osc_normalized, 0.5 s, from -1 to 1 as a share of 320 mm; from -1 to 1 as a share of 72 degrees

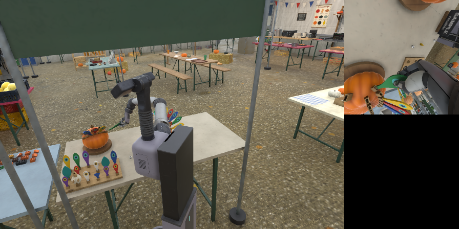R 551 -370 204, 78 40 -48, -63 42 -65, 0, tips 13 32 104, 20 43 105, 6 44 105, -8 36 47. Base. Camera -431 710 936, 39 -81 -43, -91 -41 -5

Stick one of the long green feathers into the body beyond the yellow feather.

[0.021, 0.017, -0.012, 0.000, 0.000, 0.000, 1.00, 0.000, 0.000, 0.000, 0.000, 0.000, 0.000, 0.000, 0.000, 0.000, 0.000, 0.000, 0.000, 0.000, 0.000, 0.000]
